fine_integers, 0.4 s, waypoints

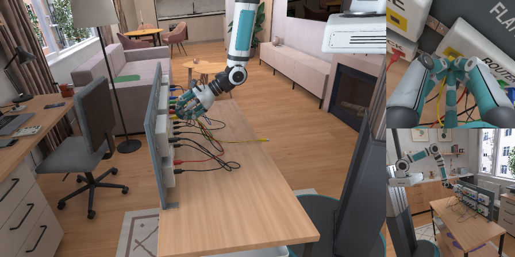R 606 351 1030, 73 46 -51, 36 -89 -29, 10, tips 0 -14 145, 10 -4 145, 7 10 145, -7 12 146, -12 -5 146. Base. Camera 146 1029 1410, 45 -75 -48, -88 -47 -9
60634,35051,103040,-23968,-2645,-12279,1045,0,-1383,14544,1018,-356,14496,735,996,14532,-679,1163,14567,-1242,-474,14585,0,0,0

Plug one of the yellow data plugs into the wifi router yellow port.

61107,35236,103188,-22874,-3017,-13467,692,0,-1351,14475,852,-258,14407,657,866,14468,-583,882,14444,-847,-292,14389,1,0,0
